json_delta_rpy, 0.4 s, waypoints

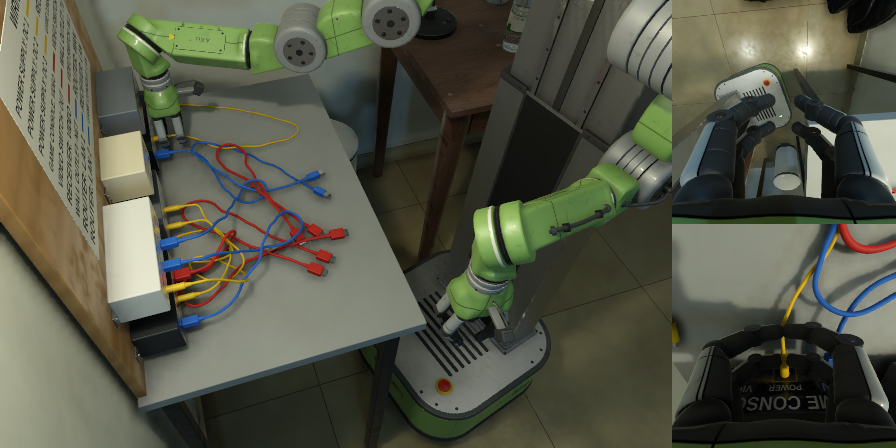R 504 -530 22, 0 0 -100, 28 96 0, 0, tips 18 -7 131, 18 6 132, -18 9 129, -18 -10 129. L 278 197 51, 0 0 -100, 94 -35 0, 20, tips 18 18 147, 18 -18 147, -18 -18 147, -18 18 147. Base. Camera 686 431 841, -34 -53 -78, -84 54 0

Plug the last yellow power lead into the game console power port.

{"right": {"position": {"x": 1.1, "y": 0.3, "z": -0.1}, "rotation": {"roll": 0.0, "pitch": 0.1, "yaw": 0.1}, "grip": 0.17, "thumb": {"thumb_x": 0.1, "thumb_y": -12.6, "thumb_z": -0.3}, "index": {"index_x": 0.0, "index_y": 13.4, "index_z": -1.5}, "middle": {"middle_x": 0.0, "middle_y": 9.3, "middle_z": 0.8}, "ring": {"ring_x": 0.0, "ring_y": -8.6, "ring_z": 0.8}}, "left": {"position": {"x": 0.2, "y": 0.0, "z": -0.1}, "rotation": {"roll": 0.0, "pitch": 0.1, "yaw": 0.0}, "thumb": {"thumb_x": 0.0, "thumb_y": -0.6, "thumb_z": 0.0}, "index": {"index_x": 0.0, "index_y": -0.7, "index_z": 0.6}, "middle": {"middle_x": 0.0, "middle_y": 0.3, "middle_z": 0.3}, "ring": {"ring_x": 0.0, "ring_y": 0.5, "ring_z": 0.5}}, "base": {"forward": 0.0, "left": -0.1, "turn_left": 0.0}}
